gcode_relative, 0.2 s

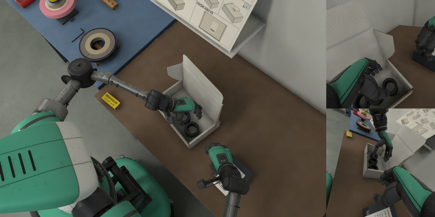R 460 -232 139, -6 15 -99, 54 84 10, 36, tips 15 21 124, 21 72 125, 4 72 126, -13 73 122, -28 74 109. L 520 -59 123, -7 -31 -95, -96 27 -1, 60, tips 15 -9 125, 22 -85 126, 4 -84 126, -13 -82 122, -27 -86 110. Base. Camera 274 -328 1183, 17 34 -92, 74 -67 -11

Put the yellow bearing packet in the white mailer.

T1 G91 G1 X0.0 Y0.0 Z0.0 A0.0 B0.0 C0.0 S36.1
T2 G91 G1 X-12.7 Y40.4 Z6.3 A-2.3 B0.7 C0.9 S65.7
T2 M100 (ring) 0.0 -2.4 0.1
T2 M100 (little) -0.3 -1.4 -0.5
